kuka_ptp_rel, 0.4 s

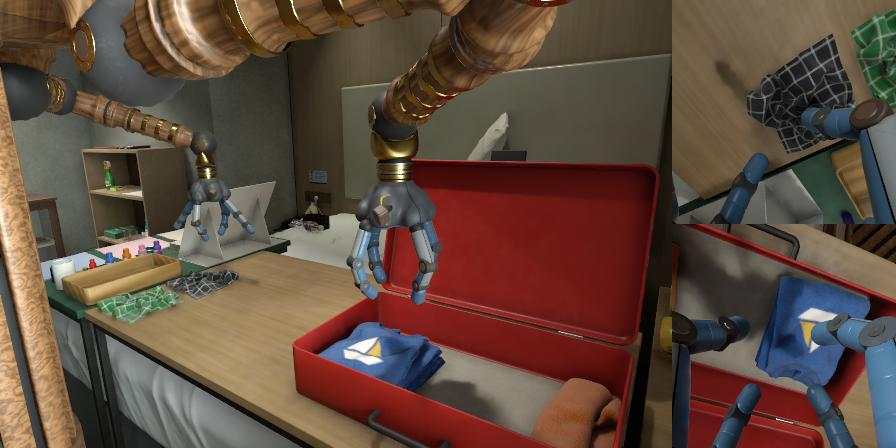R joints 87 96 -107 140 80 -75 -13, 418 -394 228, 0 -1 -100, 40 91 0, 89, tips 0 -58 179, 50 0 179, 0 50 179, -50 0 179. L joints 68 94 -111 113 85 -69 63, 586 395 173, 0 0 -100, -96 -29 0, 55, tips 0 37 179, 146 0 157, 0 -37 179, -146 0 157. Torso joints 397. Base. Camera -184 -768 502, 75 63 -23, 64 -77 -4

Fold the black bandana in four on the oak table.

R: PTP_REL {A1 -10.78, A2 -2.72, A3 1.03, A4 3.41, A5 -1.56, A6 -3.80, A7 16.49}
R: GRIP(51.6)
R: SET_thumb({thumb_x 0.0, thumb_y 16.0, thumb_z 0.0})
R: SET_index({index_x -15.8, index_y 0.0, index_z 0.2})
R: SET_middle({middle_x 0.0, middle_y -15.2, middle_z 0.1})
R: SET_ring({ring_x 15.7, ring_y 0.0, ring_z 0.1})
L: PTP_REL {A1 -1.53, A2 -1.08, A3 0.56, A4 -2.99, A5 0.64, A6 -0.50, A7 4.48}
L: GRIP(54.2)
SET_torso({t1 -1.0})
